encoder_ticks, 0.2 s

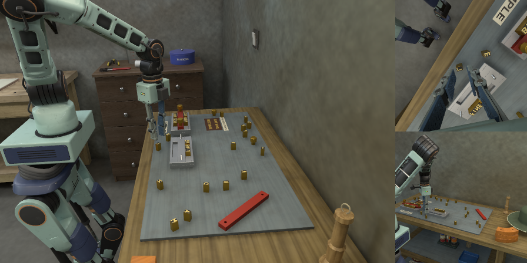R joints 74 40 87 131 -49 59 -97, 368 -22 80, 0 0 -100, 65 76 0, 28. Torso joints 416. Base. Camera 460 -929 517, 5 90 -44, 100 -7 -3
2896,2506,3041,3536,1493,2714,947,28,416,0,0,2048

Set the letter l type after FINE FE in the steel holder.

2903,2513,3049,3559,1477,2708,917,28,416,0,0,2048
